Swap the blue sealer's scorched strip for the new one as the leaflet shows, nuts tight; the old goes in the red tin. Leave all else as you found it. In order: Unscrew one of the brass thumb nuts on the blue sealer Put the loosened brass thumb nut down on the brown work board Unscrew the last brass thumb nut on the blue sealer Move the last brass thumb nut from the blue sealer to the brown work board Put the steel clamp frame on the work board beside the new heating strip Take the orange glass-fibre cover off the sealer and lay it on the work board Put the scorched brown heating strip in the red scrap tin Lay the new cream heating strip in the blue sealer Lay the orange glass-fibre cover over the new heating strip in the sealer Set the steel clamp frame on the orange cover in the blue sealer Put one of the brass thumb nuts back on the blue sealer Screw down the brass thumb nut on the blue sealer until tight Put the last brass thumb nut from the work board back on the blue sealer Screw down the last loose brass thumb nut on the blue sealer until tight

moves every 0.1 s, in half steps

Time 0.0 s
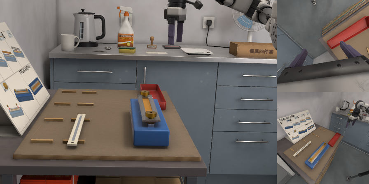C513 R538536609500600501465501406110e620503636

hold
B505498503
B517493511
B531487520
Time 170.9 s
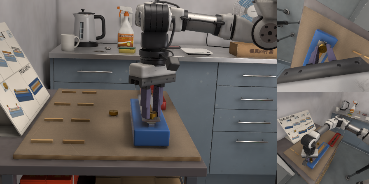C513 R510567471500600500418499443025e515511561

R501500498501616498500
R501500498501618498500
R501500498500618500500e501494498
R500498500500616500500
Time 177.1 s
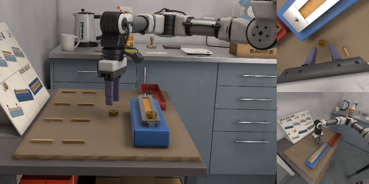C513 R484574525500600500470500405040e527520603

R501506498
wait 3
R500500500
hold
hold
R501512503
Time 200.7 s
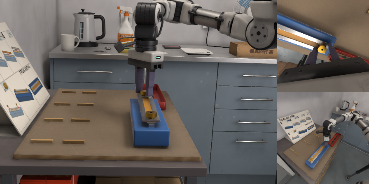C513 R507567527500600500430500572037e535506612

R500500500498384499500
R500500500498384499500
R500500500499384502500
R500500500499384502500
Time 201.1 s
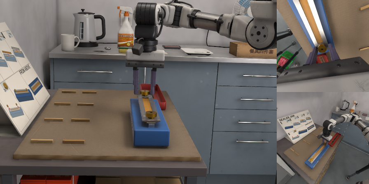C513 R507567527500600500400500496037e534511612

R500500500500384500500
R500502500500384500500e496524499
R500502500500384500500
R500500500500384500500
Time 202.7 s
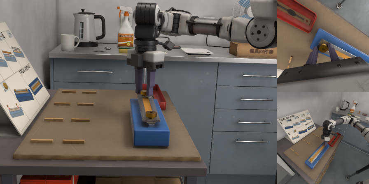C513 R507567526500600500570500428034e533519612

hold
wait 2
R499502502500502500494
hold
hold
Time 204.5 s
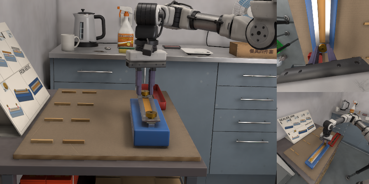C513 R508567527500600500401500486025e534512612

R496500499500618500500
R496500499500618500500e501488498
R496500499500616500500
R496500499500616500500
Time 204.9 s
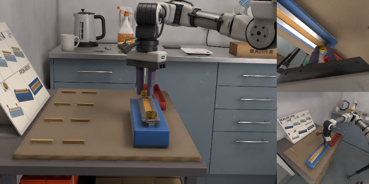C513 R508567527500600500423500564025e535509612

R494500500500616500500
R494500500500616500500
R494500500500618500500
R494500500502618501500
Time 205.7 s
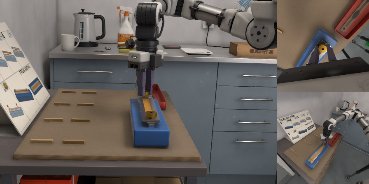C513 R508567526500600499572500569025e536500611

R495498503502616501500
R495498503503608499514
R495500503503570499512
R495500503502528501500
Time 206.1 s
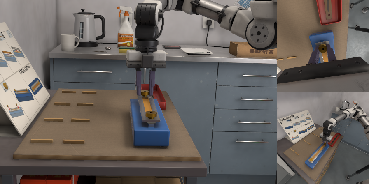C513 R508567526500600500600500506025e537494610

hold
R499500502500500500500
hold
hold
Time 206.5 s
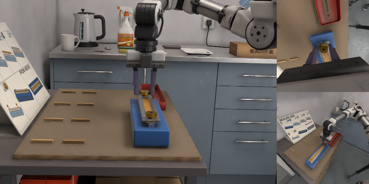C513 R507567527500600500600500503037e537494610

hold
R500500500500454500500
R500500500500406500500e494526504
R500500500500384500500
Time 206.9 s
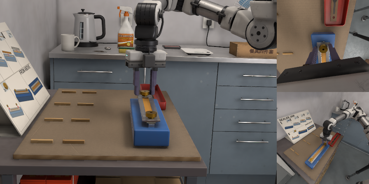C513 R507567527500600500594500535037e537496610

R500500500500384500500
R500500500500384500500
R500500500499384502500e496528505
R498500499499384502500
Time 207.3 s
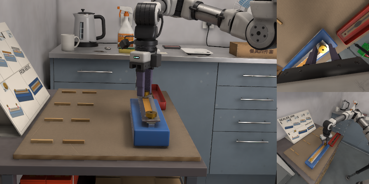C513 R507567527500600500537500593037e536502611

R500502500500384500500
R500502500500384500500
R500500500500384500500e497524503
R500498500500384500500
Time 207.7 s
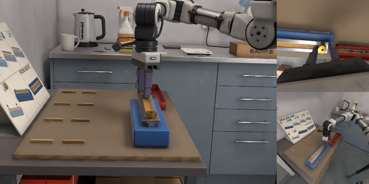C513 R507567527500600500456500590037e535506612

R501500498500384500500
R500500500499384502500
R500500500498384499500
R500500500500384500500
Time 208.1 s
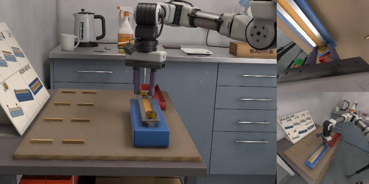C513 R507567526500600500407500537037e534510612

R500500500500384500500e497522501
R500500500500384500500
R500502500500384500500
R500500500500384500500
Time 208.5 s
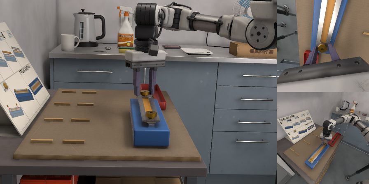C513 R507567527500600500410500456037e534514612

R500500500498384499500
R500500500498384499500
R500500500500384500500
R500500500499384502500
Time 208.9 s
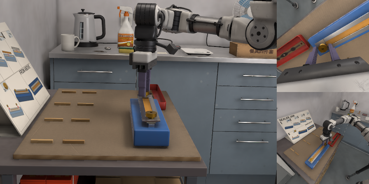C513 R507567527500600500483500401037e534516612

R500500500499384502500e498520499
R500500500500384500500
R500502500500390500500
R500502500500430500500
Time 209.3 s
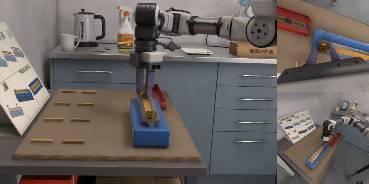C513 R507567526500600500553500415037e533519612

hold
R500498500500496500500
R500500500500500500481
hold
R500502500
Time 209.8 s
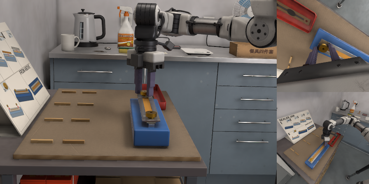C513 R507567526500600500569500428037e533519612

hold
hold
hold
hold
hold
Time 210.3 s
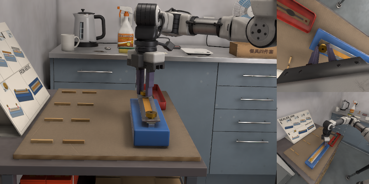C513 R508567526500600500569500428025e533519612

R499500504502546501490
R499500504502592501500
R499500502502616501500
R499500502503618499500
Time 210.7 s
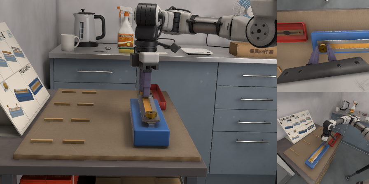C513 R507567526500600500514500401025e533518612

R499500502501618498500
R499500502500616500500e501492498
R499500502502616501500
R500500500501616498500
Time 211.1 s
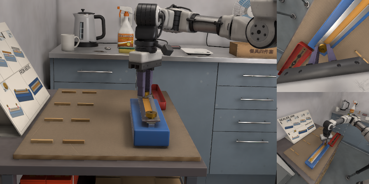C513 R508567527500600500436500423025e534516612

R498500499501616498500e499490497
R498500499501616498500
R498498499502616501500
R498498499502618501500e499488497
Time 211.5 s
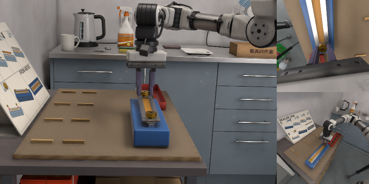C513 R508567527500600500400500496025e534513612

R496498499500618500500
R496498499500616500500
R496498499500616500500
R496498499500616500500
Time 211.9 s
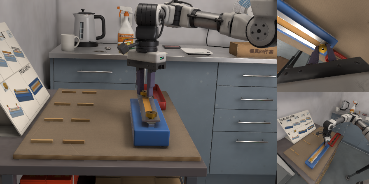C513 R508568527500600500423500564025e534511612

R494498498500616500500
R494498500500616500500e501488498
R494498500500618500500
R494498500502618501500
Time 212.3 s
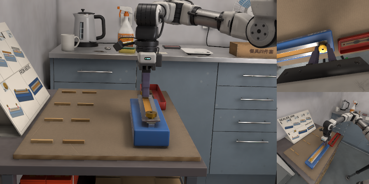C513 R508568526501600500507500600025e534508612

R494498500502616501500
R493498502502616501500e501486498
R493498502502618501500
R495498503502618501500
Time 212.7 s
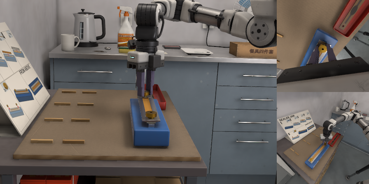C513 R508568526500600499579500562025e535505612

R495498503502616501500
R495498503503610499500
R495498503503572499500
R500500500500500500500
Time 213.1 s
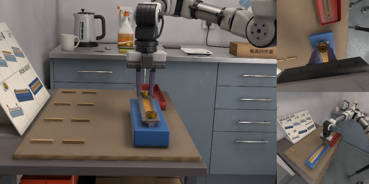C513 R508568526500600500600500507025e535500611

hold
hold
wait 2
R500500500500496500514
R500500500500496500512
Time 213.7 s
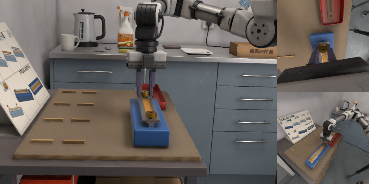C513 R508568526500600500599500515025e535501611

hold
hold
hold
hold
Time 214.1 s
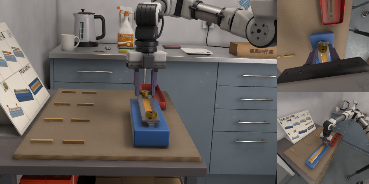C513 R508568526500600500599500517037e535501611

hold
R500490500
R500474500500500500507
R500460500500496500500
R500452500500490500522
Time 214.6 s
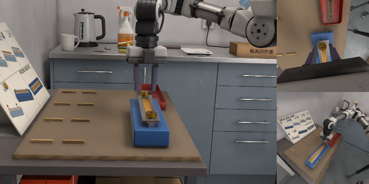C513 R508563526500600500598500518044e536498611

R500446500500480500500
R500440500500472500516
R499434502500468500500
R499432502500466500512e503490499
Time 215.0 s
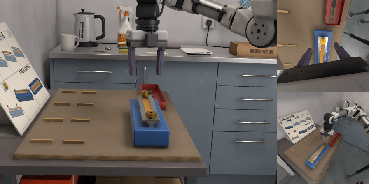C513 R508551526500600500594500535074e537494611

R500436500500466500500e501490496
R498442499500470500505
R500454500500476500500
R500470500500484500500
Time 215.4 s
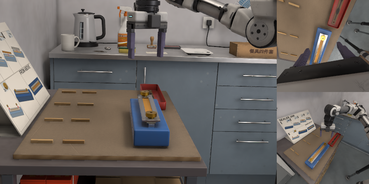C513 R508538526500600500584500555090e538491610

R500484500500492500500
R500494500500496500500
hold
hold
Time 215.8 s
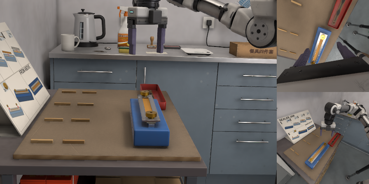C513 R508536526500600499581500558090e538491610

hold
hold
hold
hold
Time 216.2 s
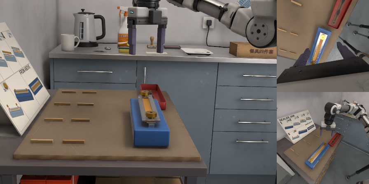C513 R508536526500600499581500558090e538491610

hold
hold
hold
hold
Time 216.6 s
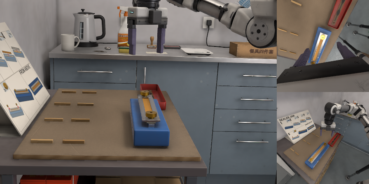C513 R508536526500600499581500558090e538491610

done
